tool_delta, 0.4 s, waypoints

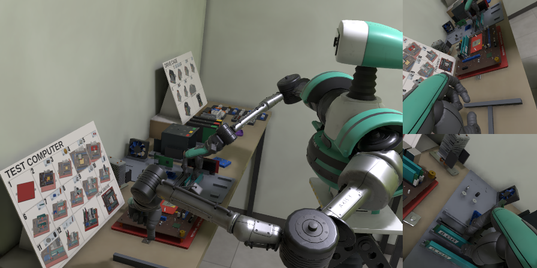R 28 702 1409, -5 100 1, -94 -5 33, 0, tips 15 39 125, 24 54 125, 8 54 126, -10 40 60, -21 39 55. L -68 598 865, 1 100 0, 15 0 -99, 8, tips 18 -30 107, 18 -64 108, 7 -44 74, -10 -41 66, -22 -39 60. Base. Camera 1565, 3 35 94, 100 -10 0

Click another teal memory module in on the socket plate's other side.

R500501478500500500499t503527488i497489495m497486492r500501497l500500498 L501500501500500499501t501500499i500500500m500500500l500499500 B500500500
